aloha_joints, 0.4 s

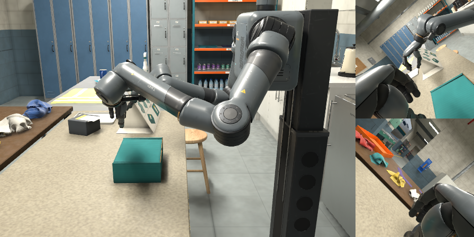R joints 1 15 -21 115 -17 -56 26, 590 -198 978, 42 -13 -90, 91 7 41, 26, tips 16 26 123, 25 68 125, 6 68 124, -15 69 121. L joints 23 42 -19 107 93 -68 -46, 538 95 1004, 4 -37 -93, -17 91 -37, 31, tips 17 -23 124, 26 -70 125, 6 -70 124, -15 -71 121. Torso joints 732. Base. Camera 321 1155 1325, 2 -96 -29, -100 -2 0
[0.405, 0.730, -0.330, 1.863, 1.616, -1.189, -0.802, 0.32, 0.017, -0.023, 0.124, 0.026, -0.070, 0.125, 0.006, -0.070, 0.124, -0.015, -0.071, 0.121, 0.014, 0.263, -0.362, 2.003, -0.305, -0.977, 0.451, 0.27, 0.016, 0.026, 0.123, 0.025, 0.068, 0.125, 0.006, 0.068, 0.124, -0.015, 0.069, 0.121, 0.732, 0.000, 0.000, 0.000]

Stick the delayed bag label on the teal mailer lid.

[0.405, 0.730, -0.330, 1.864, 1.616, -1.189, -0.801, 0.33, 0.017, -0.023, 0.124, 0.026, -0.071, 0.124, 0.006, -0.070, 0.124, -0.015, -0.071, 0.121, 0.100, 0.223, -0.267, 1.843, -0.549, -0.925, 0.722, 0.27, 0.016, 0.025, 0.123, 0.025, 0.068, 0.125, 0.006, 0.068, 0.124, -0.015, 0.069, 0.121, 0.732, 0.000, 0.000, 0.001]
